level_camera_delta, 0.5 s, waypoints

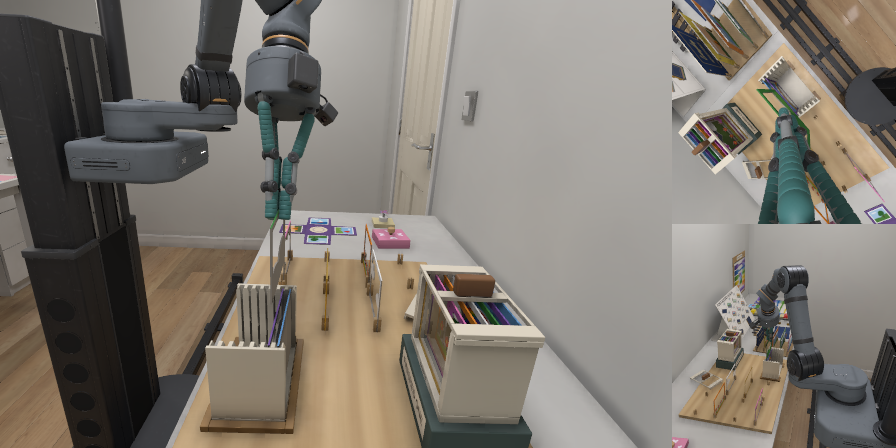R -72 143 455, 0 92 -40, -100 0 -1, 6. Base. Camera 398, 1 33 94, 100 -4 0

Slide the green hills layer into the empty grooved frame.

R491511457499500499494 B500500500
